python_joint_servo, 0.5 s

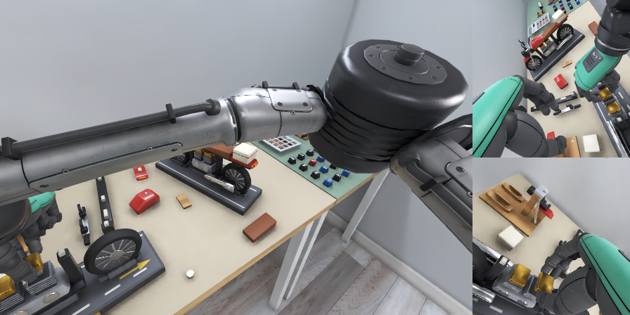R joints 125 1 -96 101 69 -71 81, 441 196 135, 3 2 -100, 89 46 4, 23, tips 15 24 125, 24 60 126, 6 62 125, -10 43 56, -22 41 51. L joints 120 80 -69 105 118 -88 -22, 466 301 288, 0 0 -100, -57 82 0, 38, tips 14 -20 124, 24 -73 125, 6 -73 125, -10 -40 66, -21 -39 59. Torso joints 132. Base. Camera 217 -23 425, 81 -24 -54, -24 -97 7
right.servo_j([2.190, 0.012, -1.677, 1.767, 1.199, -1.235, 1.415])
right.gripper.move(0.023)
right.move_thumb(0.015, 0.024, 0.125)
right.move_index(0.024, 0.060, 0.126)
right.move_middle(0.006, 0.062, 0.125)
right.move_ring(-0.010, 0.043, 0.056)
right.move_little(-0.022, 0.041, 0.051)
left.servo_j([2.089, 1.389, -1.208, 1.824, 2.056, -1.537, -0.379])
left.gripper.move(0.038)
left.move_thumb(0.014, -0.020, 0.124)
left.move_index(0.024, -0.073, 0.125)
left.move_middle(0.006, -0.073, 0.125)
left.move_ring(-0.010, -0.040, 0.066)
left.move_little(-0.021, -0.039, 0.059)
torso.move(0.132)
base.move(0.000, 0.000, 0.000)

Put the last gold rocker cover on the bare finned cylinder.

right.servo_j([2.174, 0.017, -1.695, 1.784, 1.166, -1.226, 1.448])
right.gripper.move(0.008)
right.move_thumb(0.017, 0.044, 0.119)
right.move_index(0.022, 0.049, 0.122)
right.move_middle(0.006, 0.054, 0.122)
right.move_ring(-0.010, 0.042, 0.056)
right.move_little(-0.021, 0.041, 0.051)
left.gripper.move(0.037)
left.move_index(0.024, -0.072, 0.125)
